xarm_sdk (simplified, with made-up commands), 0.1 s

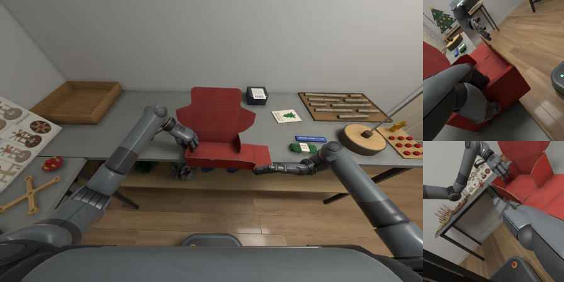R 315 -251 849, -79 56 -23, 60 79 -14, 29, tips 59 103 74, 33 143 96, 6 153 101, -22 145 97. L 514 111 822, -2 -7 -100, 16 98 -7, 3, tips 17 -43 122, 25 -63 125, 6 -63 123, -14 -62 120. Base. Head 0 52. Camera 122 0 1370, 62 0 -78, 0 -100 0
right.set_servo_cartesian([314.8, -250.7, 848.5, -149.7, -74.2, 113.6])
right.set_gripper_position(253)
right.move_thumb(58.5, 102.9, 74.3)
right.move_index(33.3, 142.8, 96.4)
right.move_middle(5.6, 153.0, 101.5)
right.move_ring(-21.9, 144.7, 96.7)
left.set_servo_cartesian([514.3, 110.7, 822.2, -176.0, -0.6, 170.6])
left.set_gripper_position(29)
left.move_thumb(17.3, -43.3, 121.7)
left.move_index(25.0, -63.3, 124.8)
left.move_middle(5.6, -62.8, 122.9)
left.move_ring(-13.9, -61.6, 119.7)
base.move(0.0, 0.0, 0.0)
head.move(0.0, 51.5)

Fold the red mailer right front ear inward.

right.set_servo_cartesian([347.5, -241.4, 844.2, -152.9, -73.8, 119.7])
right.set_gripper_position(252)
right.move_thumb(58.4, 103.0, 74.3)
right.move_index(33.1, 142.4, 96.6)
right.move_ring(-22.0, 144.6, 96.8)
left.set_servo_cartesian([513.7, 110.3, 811.0, -176.3, -1.2, 170.4])
left.set_gripper_position(0)
left.move_thumb(21.3, -69.7, 108.0)
left.move_index(22.9, -43.9, 117.7)
left.move_middle(5.6, -58.0, 121.4)
left.move_ring(-13.9, -60.1, 119.3)
head.move(-0.1, 51.4)
